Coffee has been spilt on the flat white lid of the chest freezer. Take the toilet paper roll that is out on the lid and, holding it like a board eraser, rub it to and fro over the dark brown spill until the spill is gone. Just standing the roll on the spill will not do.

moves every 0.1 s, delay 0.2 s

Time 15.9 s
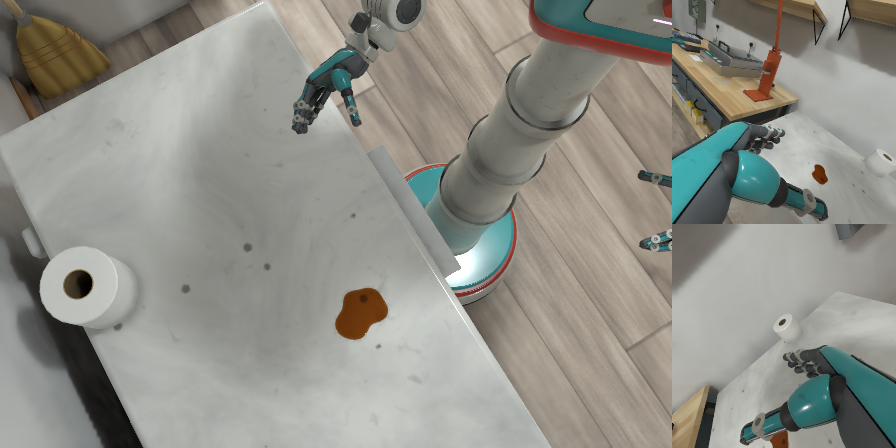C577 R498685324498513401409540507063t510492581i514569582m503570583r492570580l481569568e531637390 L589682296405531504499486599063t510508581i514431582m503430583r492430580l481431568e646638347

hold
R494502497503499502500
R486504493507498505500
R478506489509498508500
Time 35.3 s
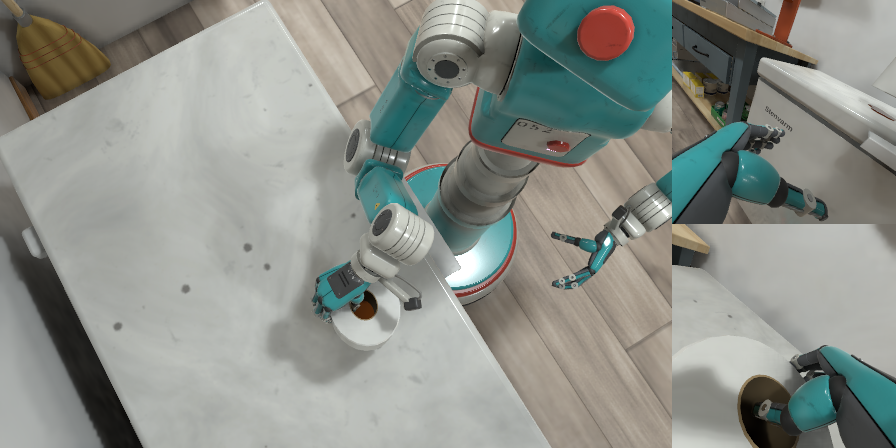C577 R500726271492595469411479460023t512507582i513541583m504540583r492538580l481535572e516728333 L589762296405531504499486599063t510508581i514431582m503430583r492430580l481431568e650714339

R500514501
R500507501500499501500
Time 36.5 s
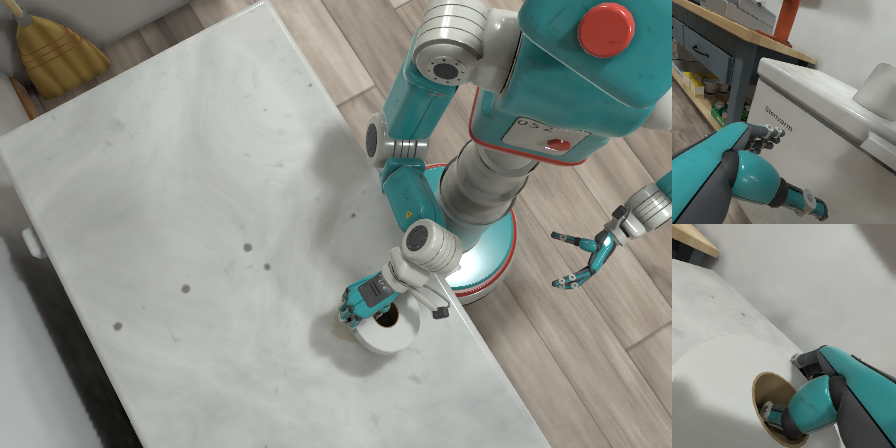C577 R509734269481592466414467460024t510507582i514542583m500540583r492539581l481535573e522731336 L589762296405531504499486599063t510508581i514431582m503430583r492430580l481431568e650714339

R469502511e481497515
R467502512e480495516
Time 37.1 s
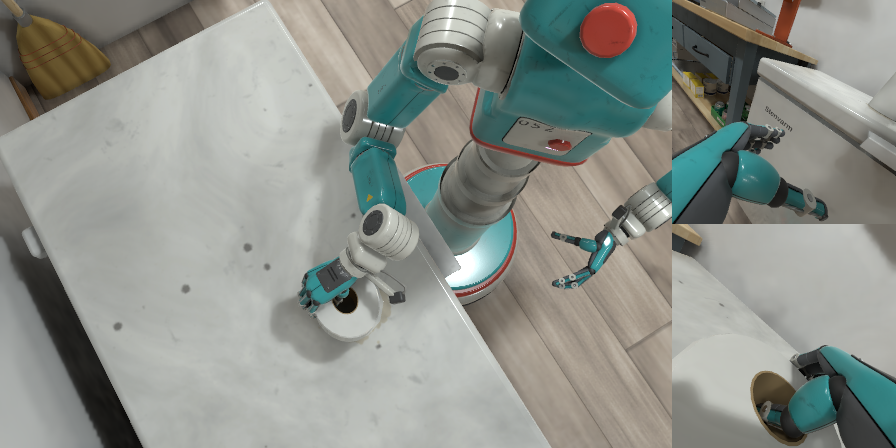C577 R492734274480592466414467461024t510507582i514542583m500540583r491538581l481535572e512729343 L589762296405531504499486599063t510508581i514431582m503430583r492430580l481431568e649714339

R513502501t501538486r501494498
R528502499
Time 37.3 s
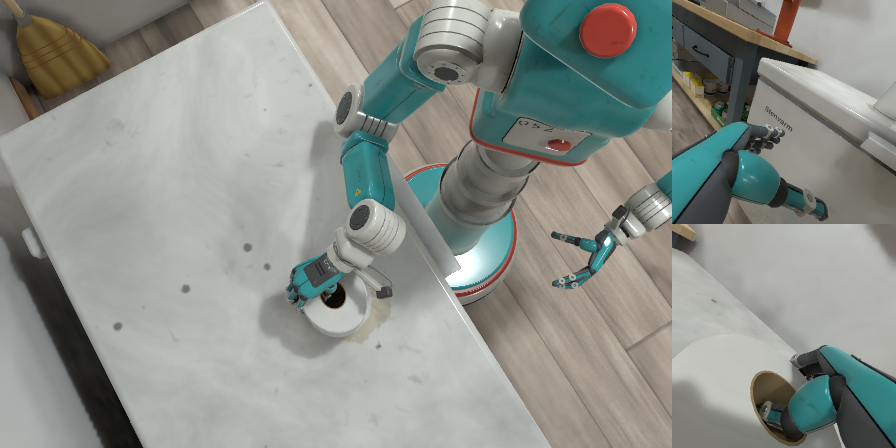C577 R491734275480592466414467461024t510507582i514542583m500540583r491538581l481535572e512729344 L589762296405531504499486599063t510508581i514431582m503430583r492430580l481431568e650714339

R536502499i499479489m504486492r502493497
R538502498
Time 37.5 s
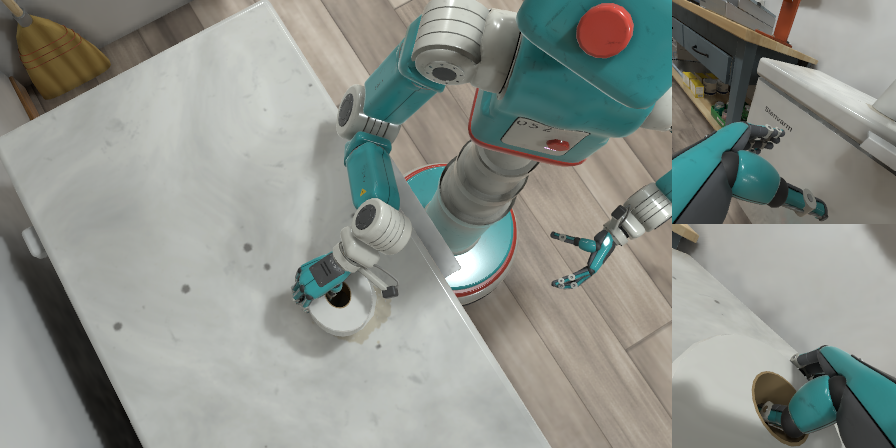C577 R498734275480592466414467461024t509508582i514542583m500540583r491539581l481535573e515730343 L589762296405531504499486599063t510508581i514431582m503430583r492430580l481431568e650714339

R537502498
R533502499
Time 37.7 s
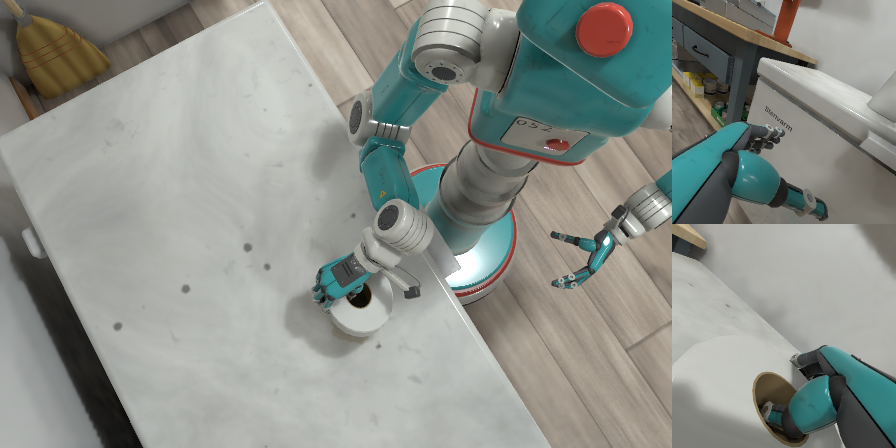C577 R504734275480592466414467460024t509507582i514542583m499540583r491539581l481535573e519731342 L589762296405531504499486599063t510508581i514431582m503430583r492430580l481431568e650714339

R525501500e512502496
R507501503m504485491e500500502
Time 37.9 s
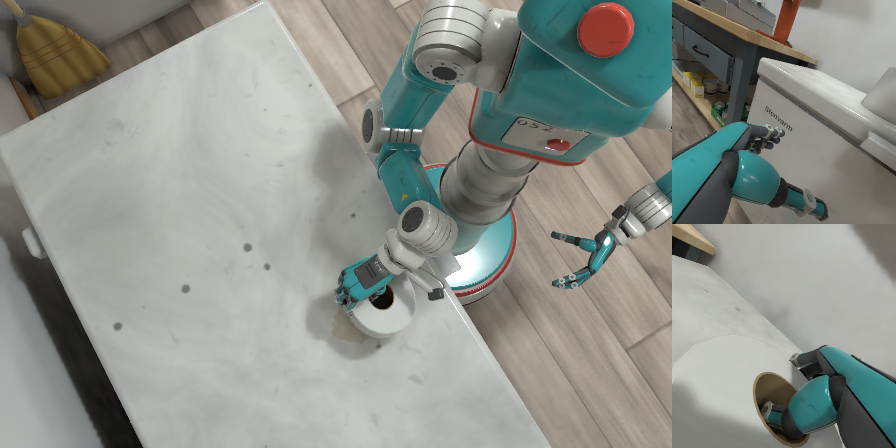C577 R511734274480592466414467460023t509508582i514542583m499540583r492539581l481535573e523732340 L589762296405531504499486599063t510508581i514431582m503430583r492430580l481431568e650714339

R488502506
R474502510
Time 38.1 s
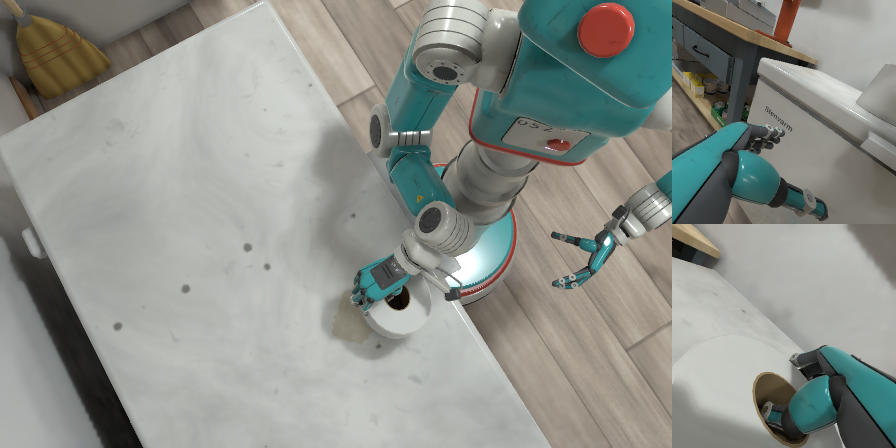C577 R513734274480592466414467460024t510507582i514542583m500540583r492538581l481535573e524732340 L589762296405531504499486599063t510508581i514431582m503430583r492430580l481431568e650714339

R466502513
R463502513
